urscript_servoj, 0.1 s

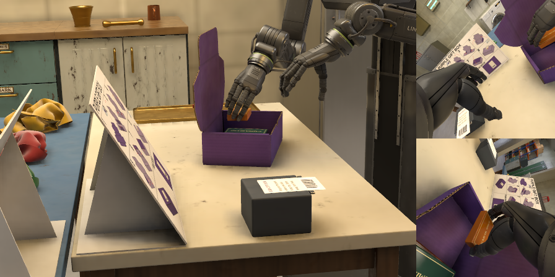R joints 14 0 -43 101 -11 -72 -10, 481 36 115, 32 -30 -90, 69 73 0, 70, tips 13 0 104, 18 82 105, 4 83 105, -10 78 102, -24 78 91. L joints 2 52 -6 118 53 -57 1, 483 282 201, 15 -7 -99, -89 42 -17, 70, tips 12 2 104, 17 -81 105, 3 -81 106, -10 -81 102, -23 -81 89. Torso joints 766. Base. Camera 1402 1439 497, -49 -83 -26, -86 51 -3
servoj([0.2417, -0.0064, -0.7479, 1.7544, -0.1948, -1.2486, -0.1769]) # right
rq_move(34) # right
set_thumb([0.013, 0.000, 0.104]) # right
set_index([0.018, 0.082, 0.105]) # right
set_middle([0.004, 0.083, 0.105]) # right
set_ring([-0.010, 0.078, 0.102]) # right
set_little([-0.024, 0.078, 0.091]) # right
servoj([0.0325, 0.9077, -0.1088, 2.0552, 0.9314, -0.9964, 0.0170]) # left
rq_move(34) # left
set_thumb([0.012, 0.002, 0.104]) # left
set_index([0.017, -0.081, 0.105]) # left
set_middle([0.003, -0.081, 0.106]) # left
set_ring([-0.010, -0.081, 0.102]) # left
set_little([-0.023, -0.081, 0.089]) # left
set_torso([0.766])
set_base([0.000, 0.000, 0.0000])

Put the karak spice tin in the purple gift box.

servoj([0.2354, -0.0041, -0.7498, 1.7355, -0.1992, -1.2233, -0.1697]) # right
rq_move(81) # right
set_thumb([0.014, 0.024, 0.103]) # right
set_index([0.017, 0.067, 0.106]) # right
set_middle([0.004, 0.077, 0.105]) # right
set_ring([-0.010, 0.076, 0.102]) # right
set_little([-0.024, 0.077, 0.091]) # right
set_thumb([0.012, 0.002, 0.105]) # left
set_little([-0.023, -0.081, 0.090]) # left
set_base([0.000, 0.000, 0.0003])
